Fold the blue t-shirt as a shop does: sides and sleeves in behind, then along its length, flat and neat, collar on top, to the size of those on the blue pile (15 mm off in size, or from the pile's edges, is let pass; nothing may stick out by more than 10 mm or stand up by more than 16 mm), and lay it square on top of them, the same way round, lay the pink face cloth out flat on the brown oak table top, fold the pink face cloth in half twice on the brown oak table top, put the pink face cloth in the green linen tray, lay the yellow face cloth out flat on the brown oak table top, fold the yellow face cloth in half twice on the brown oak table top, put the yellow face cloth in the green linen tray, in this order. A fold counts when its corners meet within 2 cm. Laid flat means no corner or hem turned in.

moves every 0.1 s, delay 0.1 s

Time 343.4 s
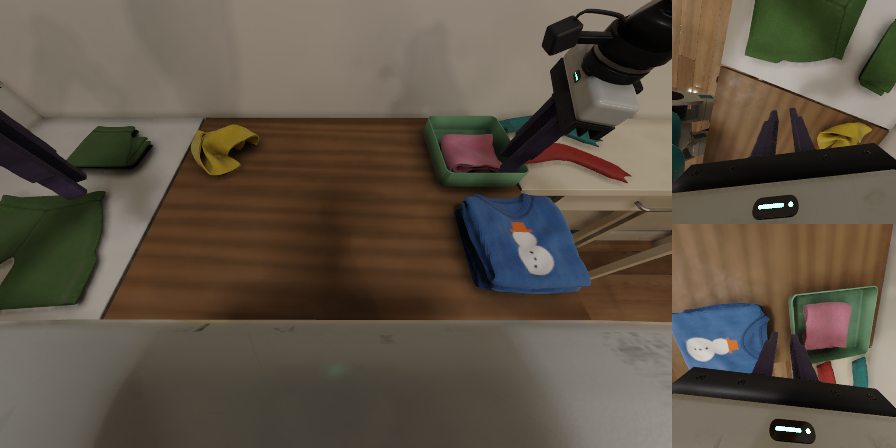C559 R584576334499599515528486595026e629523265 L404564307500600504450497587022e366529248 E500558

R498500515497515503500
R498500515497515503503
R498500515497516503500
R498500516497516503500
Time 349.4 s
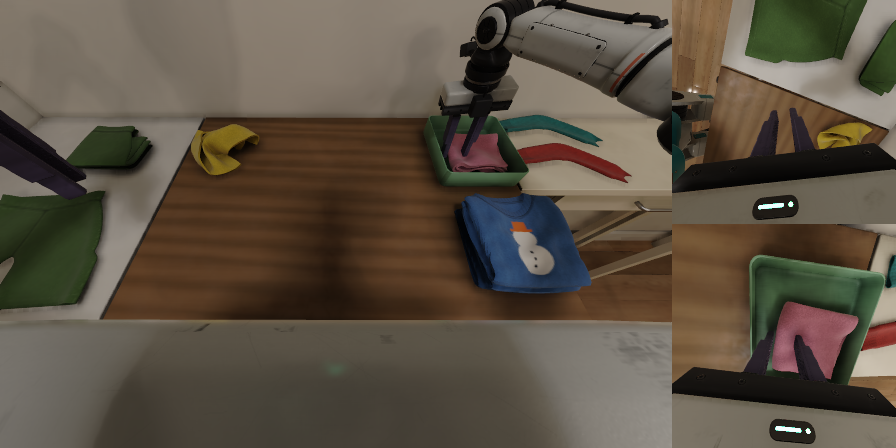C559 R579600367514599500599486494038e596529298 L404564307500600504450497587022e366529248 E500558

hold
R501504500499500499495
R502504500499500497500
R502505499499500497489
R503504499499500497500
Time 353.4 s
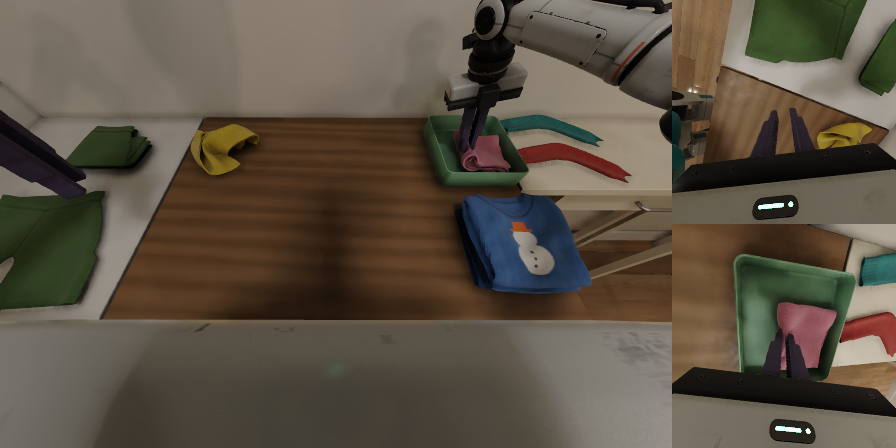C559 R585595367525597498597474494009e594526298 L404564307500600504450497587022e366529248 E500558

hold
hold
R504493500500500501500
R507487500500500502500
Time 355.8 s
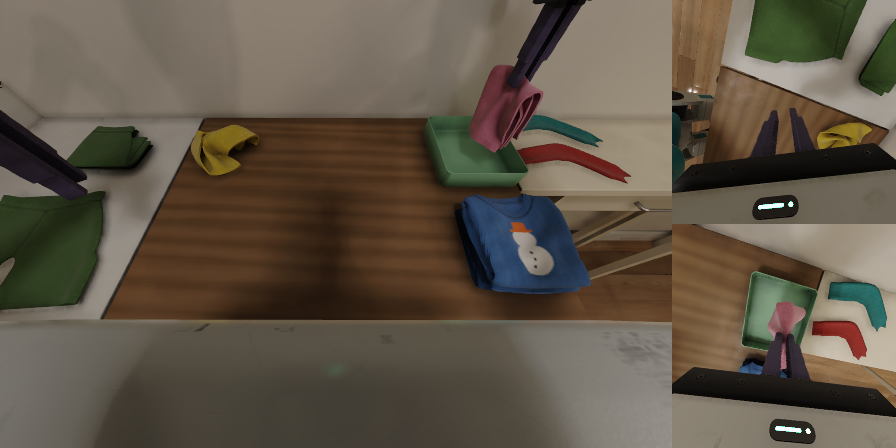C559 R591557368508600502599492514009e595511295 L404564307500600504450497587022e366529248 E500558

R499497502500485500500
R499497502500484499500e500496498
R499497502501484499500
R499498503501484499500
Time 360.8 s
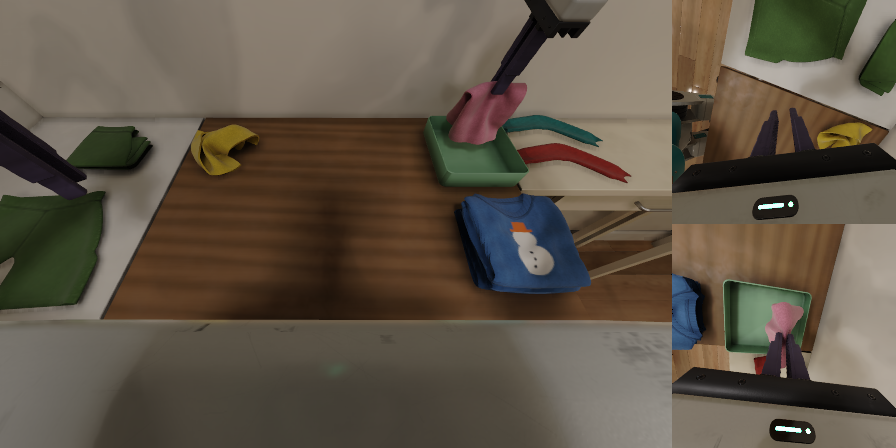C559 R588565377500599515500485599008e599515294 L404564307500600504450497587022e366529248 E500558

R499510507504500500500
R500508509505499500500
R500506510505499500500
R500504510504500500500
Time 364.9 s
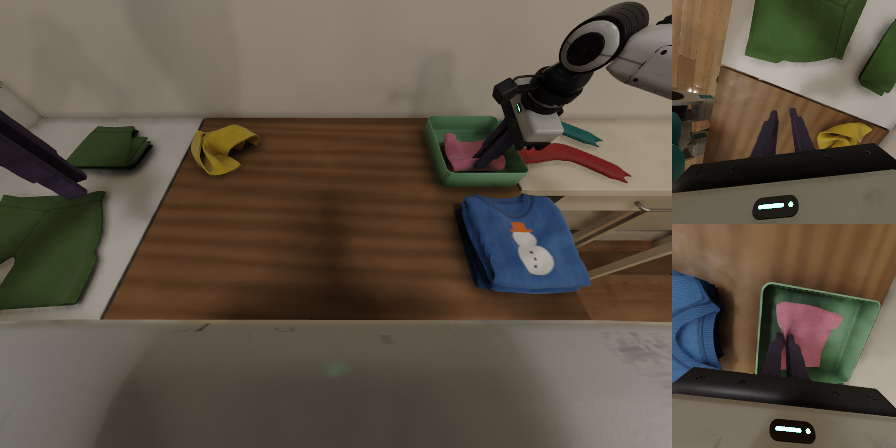C559 R587595354500598521501479598008e624529274 L404564307500600504450497587022e366529248 E500558

R500486509
R500485510
R500484510e494490506
R500484510
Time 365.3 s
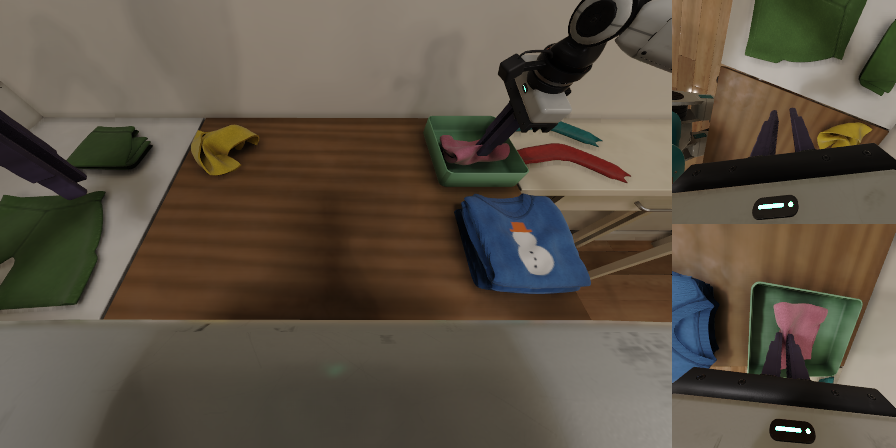C559 R587588358500598520501480598008e622527277 L404564307500600504450497587022e366529248 E500558

R500482510501500500500
R500482510502500500500
R500482511504500500500
R500482511506500500500
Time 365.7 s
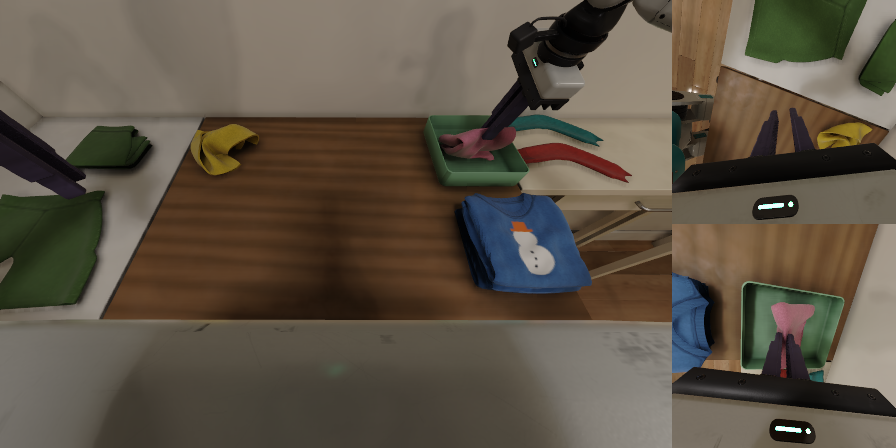C559 R587579363500597523501477597008e619522280 L404564307500600504450497587022e366529248 E500558

R500481511507500500500
R500481511508500500500
R500482512508500500500
R501481513508500500500
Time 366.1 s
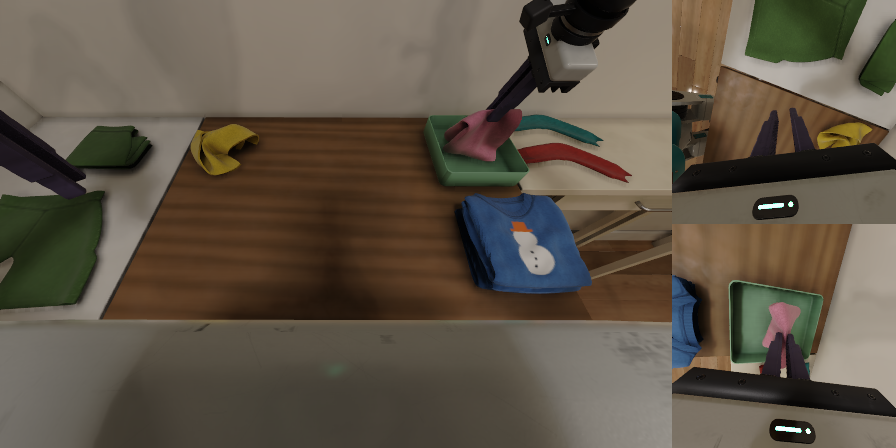C559 R587572367500595532501468595008e619521279 L404564307500600504450497587022e366529248 E500558

R500481513508500500500
R500481513508500499500
R500480514508500499500
R500481514508500500500
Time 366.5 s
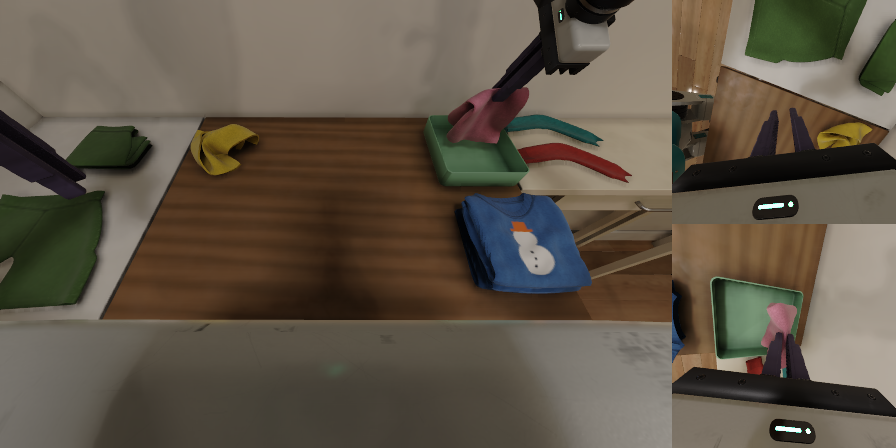C559 R587564373501590543501457590008e620520278 L404564307500600504450497587022e366529248 E500558

R500483515507500500500
R500487515507500500500
R500492515507500500500e500497500
R501496516507500500500
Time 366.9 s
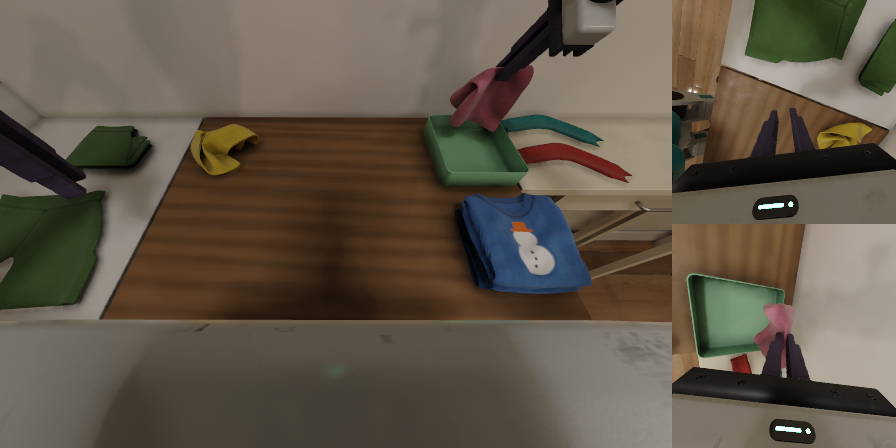C559 R587557380501585552501448585008e619518279 L404564307500600504450497587022e366529248 E500558

R500497517507500500500
R500499517507500500500
R500499517507500500500
R500500516506500500500
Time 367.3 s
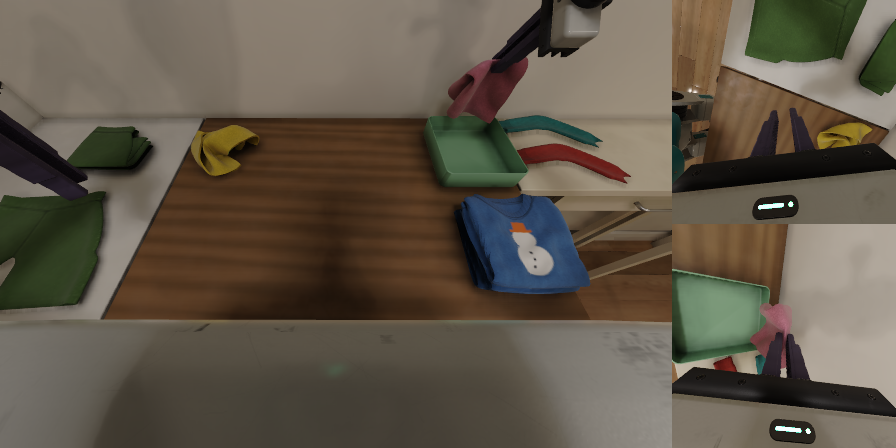C559 R588557388501579561501439579008e618520280 L404564307500600504450497587022e366529248 E500558

R500500515505500500500
R500499510
hold
R500500500501500500500
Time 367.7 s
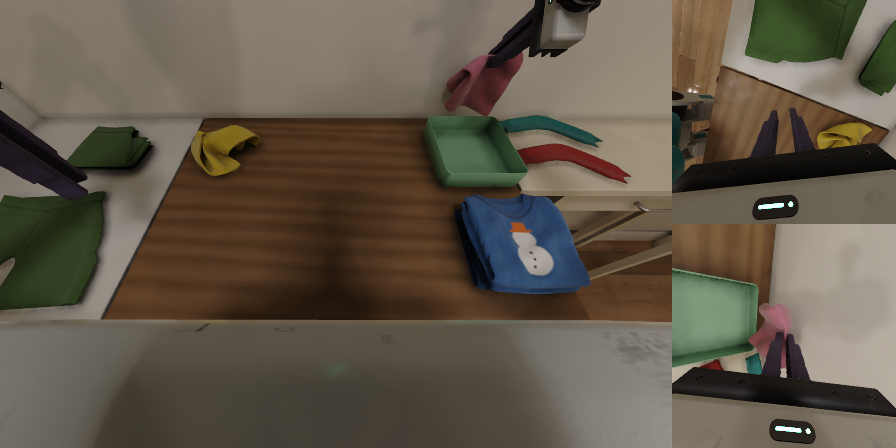C559 R588557392501577564501436577008e617520282 L404564307500600504450497587022e366529248 E500558

hold
hold
hold
hold
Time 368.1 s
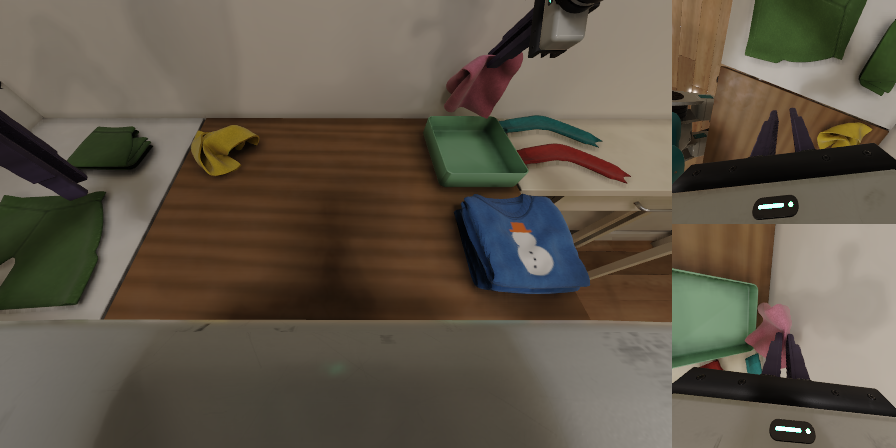C559 R588557392501576565501435576008e617521281 L404564307500600504450497587022e366529248 E500558

hold
hold
hold
hold
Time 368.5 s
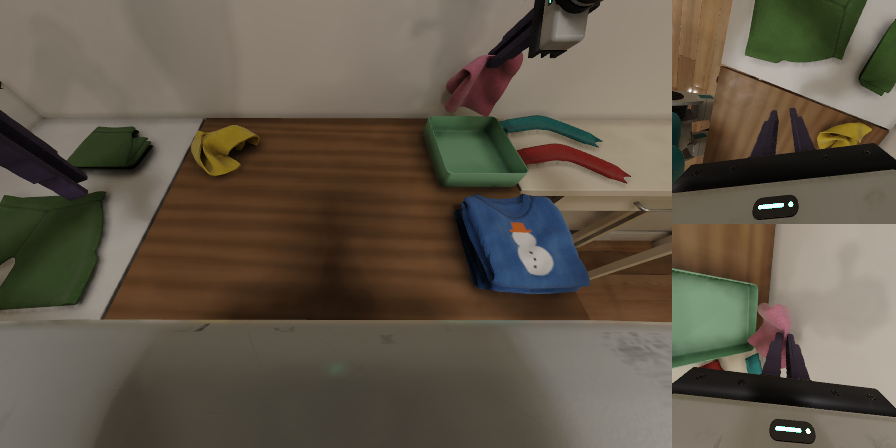C559 R588557392501576565501435576008e617521281 L404564307500600504450497587022e366529248 E500558

hold
hold
hold
hold
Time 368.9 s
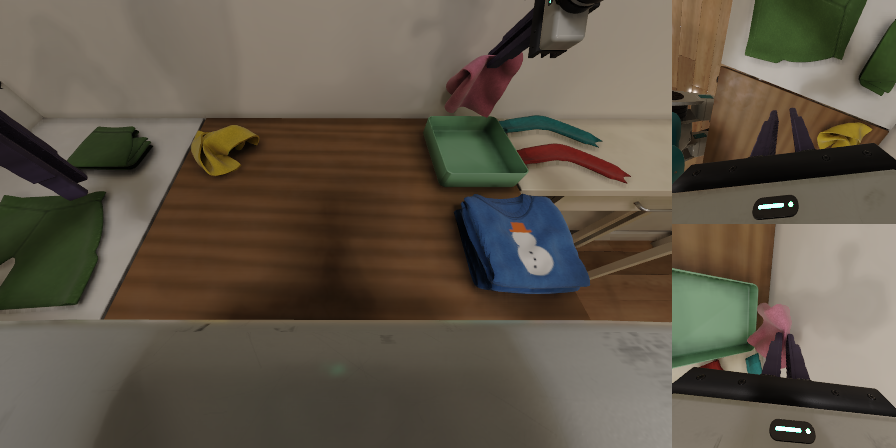C559 R588557392501576565501435576008e617521281 L404564307500600504450497587022e366529248 E500558

hold
hold
hold
hold
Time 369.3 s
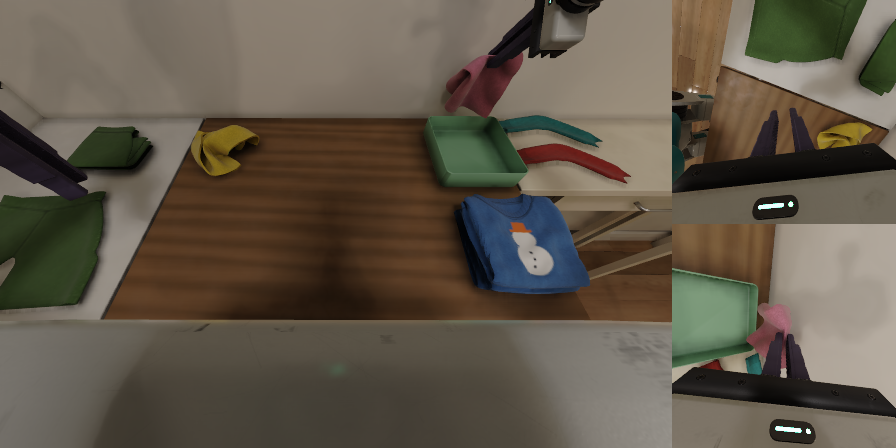C559 R588557392501576565501435576008e617521281 L404564307500600504450497587022e366529248 E500558

hold
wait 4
R500499505
R500499510500500500500
R499499512
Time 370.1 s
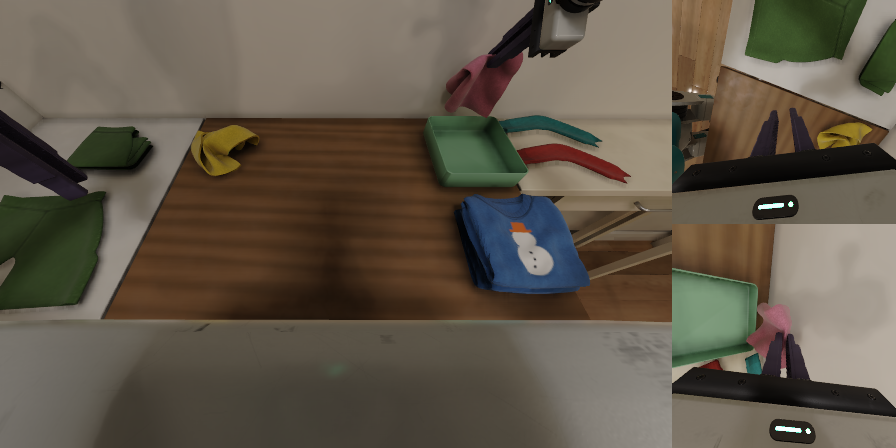C559 R588556393501576565501435576008e616521282 L404564307500600504450497587022e366529248 E500558

R500499512500500500500
R500499511500500500500
R500499510
R500501509500500500500
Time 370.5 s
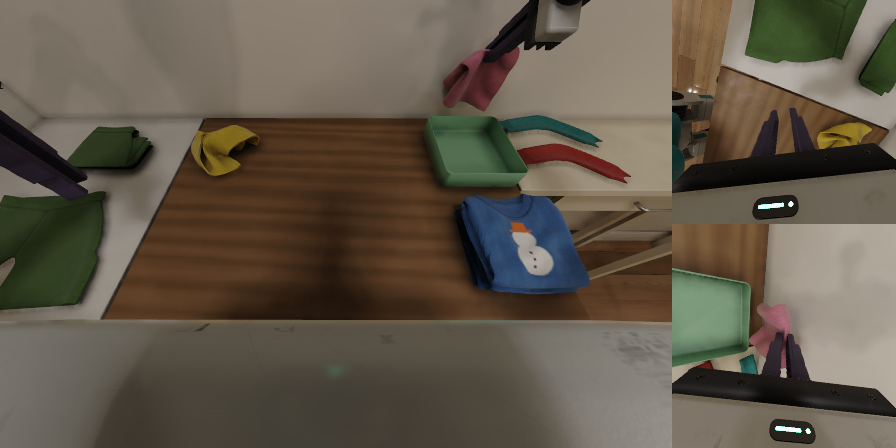C559 R588556398501577564501436577008e612520286 L404564307500600504450497587022e366529248 E500558

R500504508
R500508506500500500500
R500511503
R500512502499500500500
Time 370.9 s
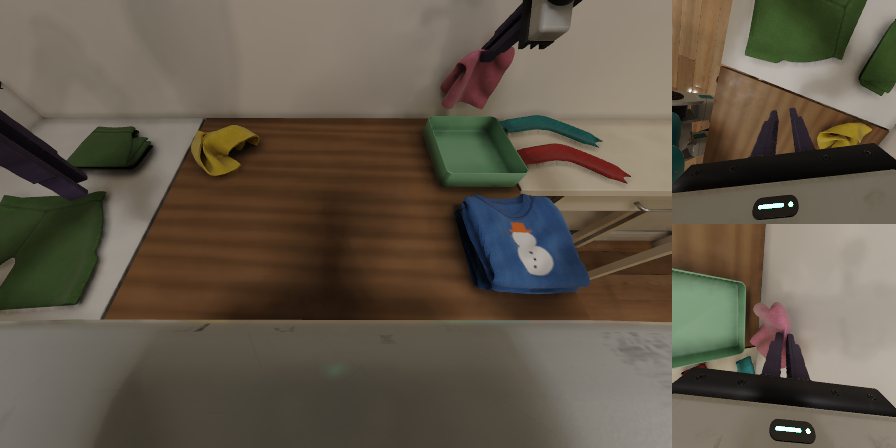C559 R588558401500578563501437578008e609521289 L404564307500600504450497587022e366529248 E500558

R500512501
R500510500
R501508499
R500505500
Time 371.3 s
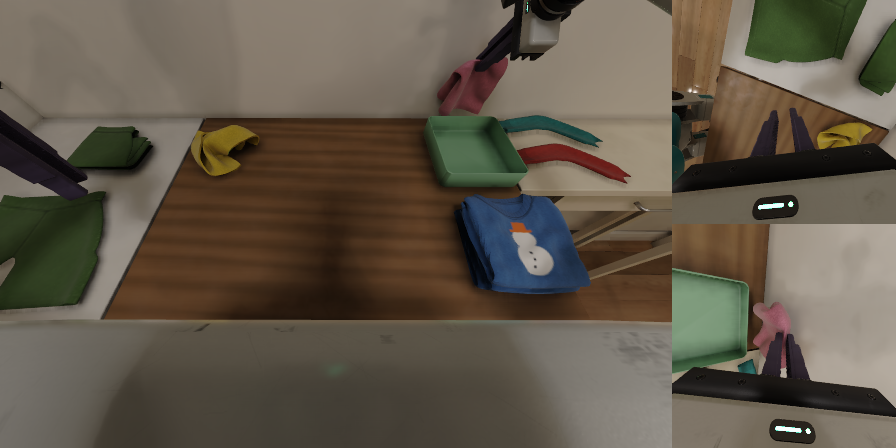C559 R588564402500578562501438578008e609523289 L404564307500600504450497587022e366529248 E500558

hold
hold
hold
hold
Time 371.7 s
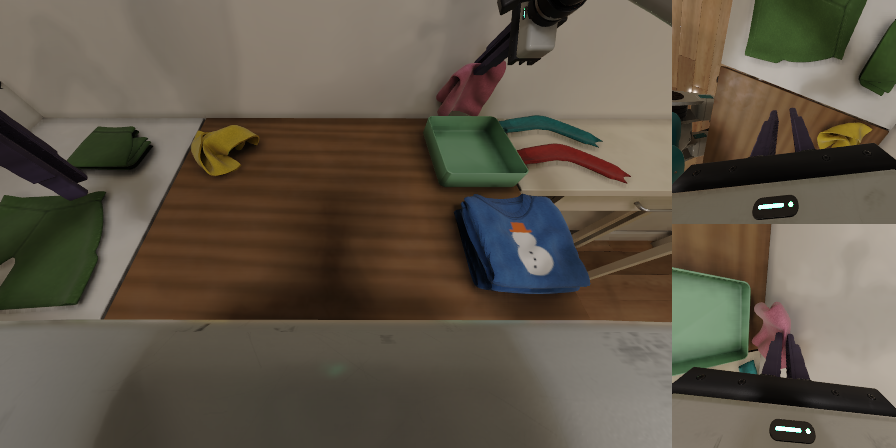C559 R588565402500578562501438578008e609524289 L404564307500600504450497587022e366529248 E500558

hold
hold
hold
hold
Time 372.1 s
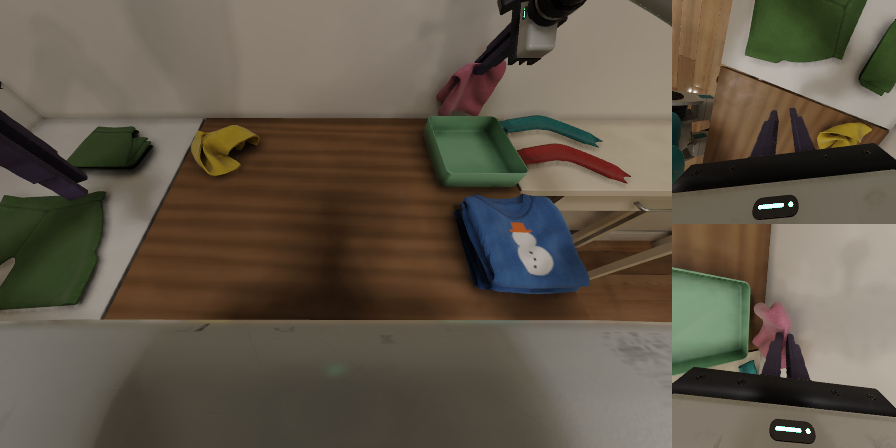C559 R588565402500578562501438578008e609524289 L404564307500600504450497587022e366529248 E500558

hold
R500504498e502498499
R500508497
R501510495500500500500
R500510494
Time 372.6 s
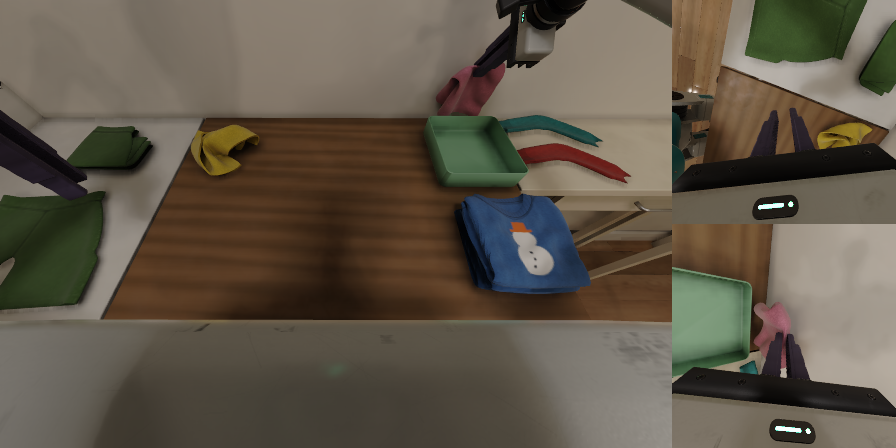C559 R588566401501578562501438578008e610523288 L404564307500600504450497587022e366529248 E500558

R500508493499500500500
R500507492498500500500
R500506490497500500500
R500506489497500500500
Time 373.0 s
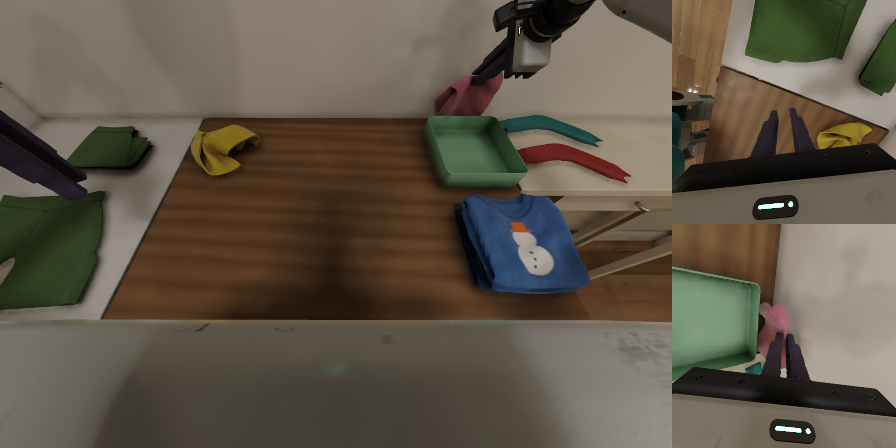C559 R588570398501579561501439579008e612525287 L404564307500600504450497587022e366529248 E500558

R500506488496500500500
R500507488496500500500
R500508488496500500500
R500509488495500500500
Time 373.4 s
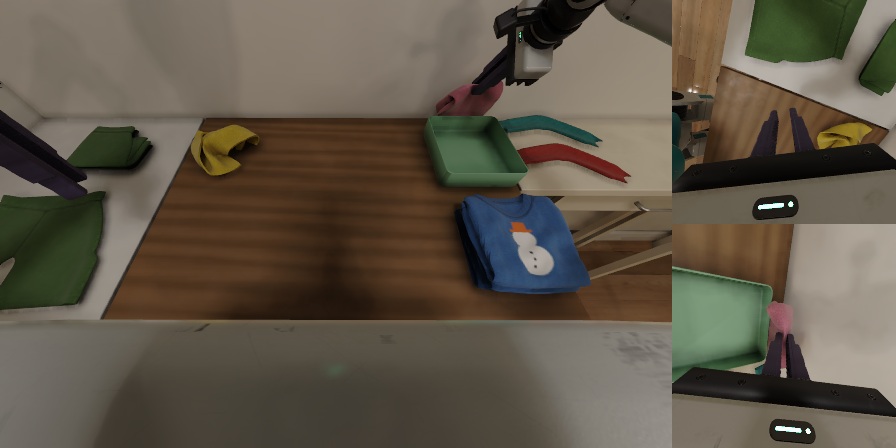C559 R588573393501582557501443582008e614525285 L404564307500600504450497587022e366529248 E500558

R500509488495500500500
R500509488495500500500
R500510489495500500500
R500511489495500500500
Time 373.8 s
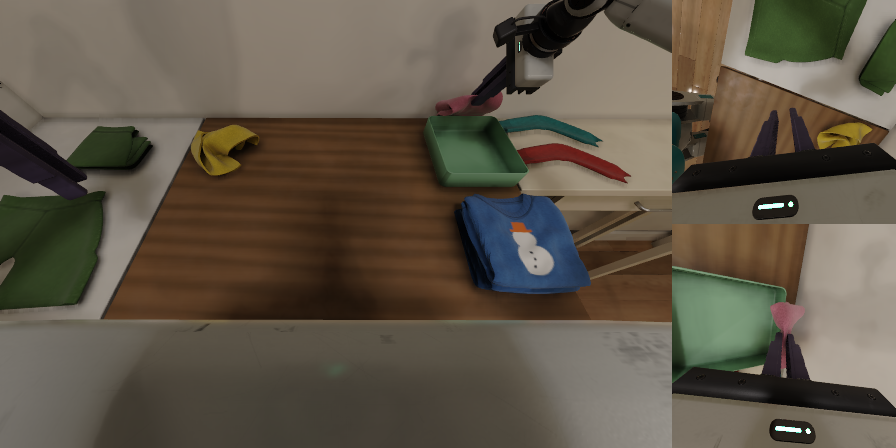C559 R588577388501586551501449586008e615526284 L404564307500600504450497587022e366529248 E500558

R500511488495500500500
R500510488495500500500
R500510488495500500500
R500510489495500500500e501497498
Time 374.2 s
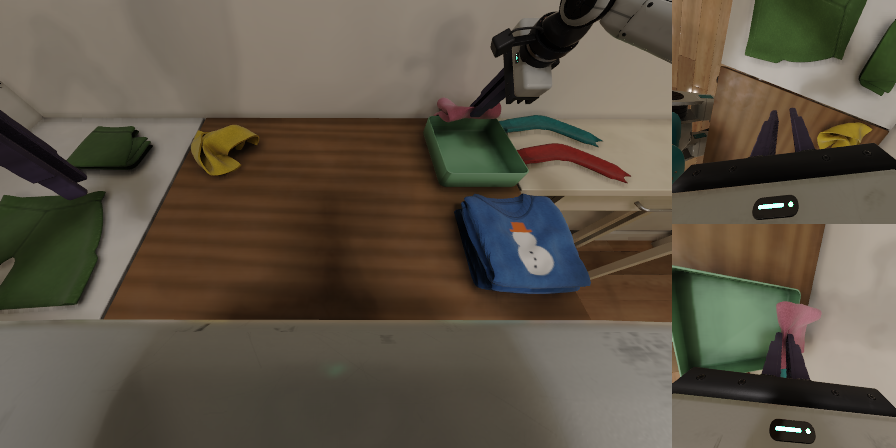C559 R588581383501589545501455589008e616527283 L404564307500600504450497587022e366529248 E500558

R500511489495500500500e500498500
R499510489495500501500
R499511489495500501500
R500511489495499500500
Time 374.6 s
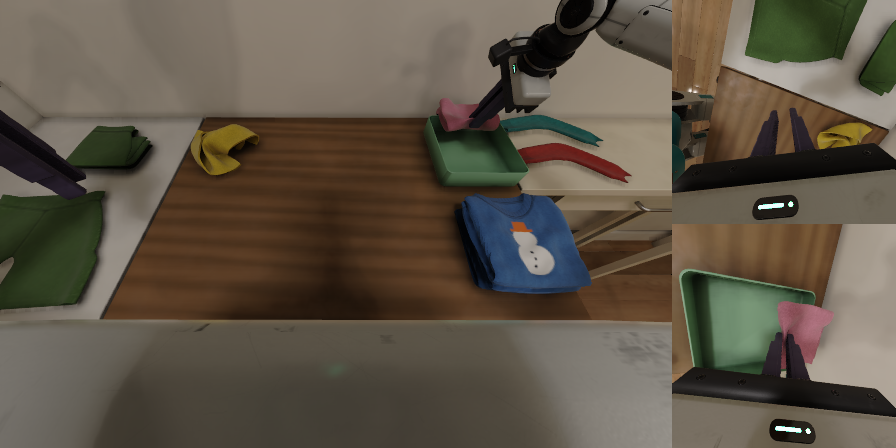C559 R588586377500593538501462592008e617527282 L404564307500600504450497587022e366529248 E500558

R500510488495499500500
R500509488495500500500
R500508488495501500500
R500508488495500500500
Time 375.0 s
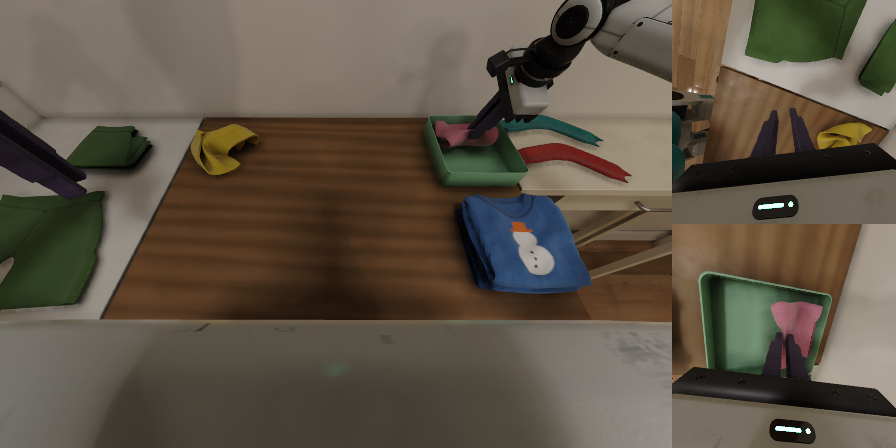C559 R587590373500595532500468595008e617528282 L404564307500600504450497587022e366529248 E500558

R500508487495500500500
R500507487496500500500
R500506487497500500500
R500505487497500500500
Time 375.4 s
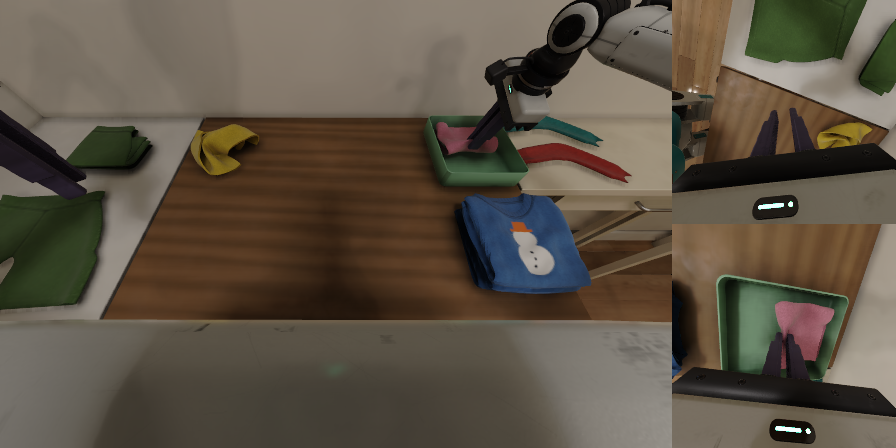C559 R587594367500597526501474597008e619529280 L404564307500600504450497587022e366529248 E500558

R500504487
R500503488
R500502488
R500501488
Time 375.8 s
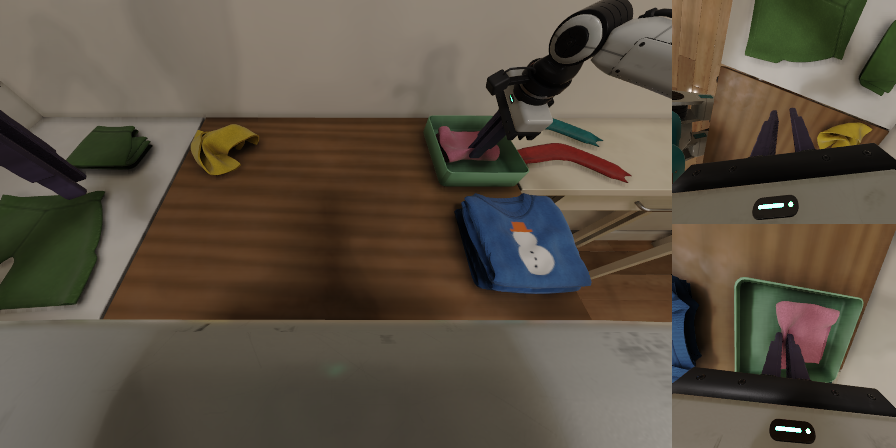C559 R587595362500597524501476597008e621529278 L404564307500600504450497587022e366529248 E500558

R499501488
R500501489
R500501490
R500501490
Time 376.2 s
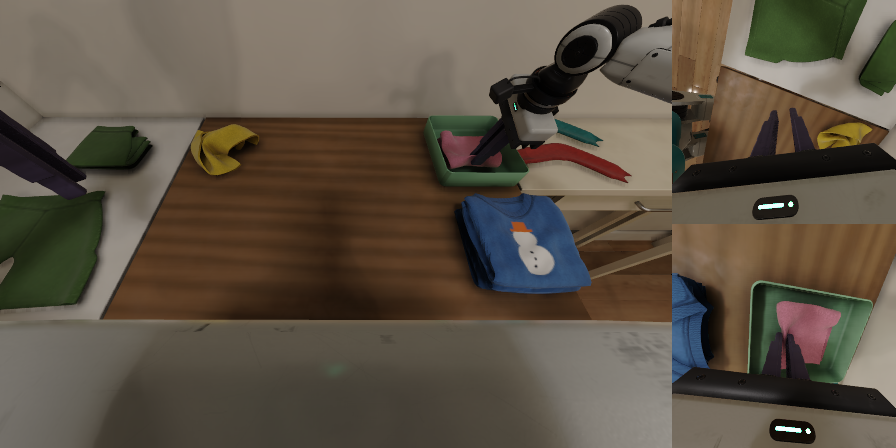C559 R587596356500597524501476597008e624529274 L404564307500600504450497587022e366529248 E500558

hold
R500500498
hold
hold
R500499500502500500504e502497497
